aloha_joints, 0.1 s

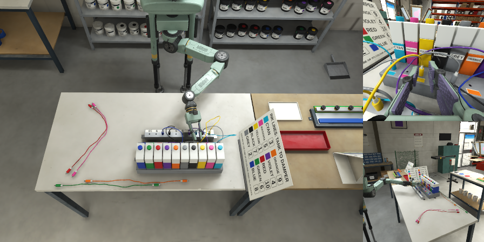R joints -65 93 91 110 -19 -56 94, 924 132 106, 95 18 -26, 21 -98 6, 23. Torso joints 610. Base. Camera 1596 -20 1434, -51 4 -86, 3 100 3
[-1.141, 1.619, 1.597, 1.914, -0.327, -0.974, 1.639, 0.20, 0.610, 0.000, 0.000, 0.000]

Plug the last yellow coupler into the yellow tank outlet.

[-1.165, 1.684, 1.457, 2.005, -0.688, -1.121, 1.596, 0.20, 0.610, 0.000, 0.000, 0.000]
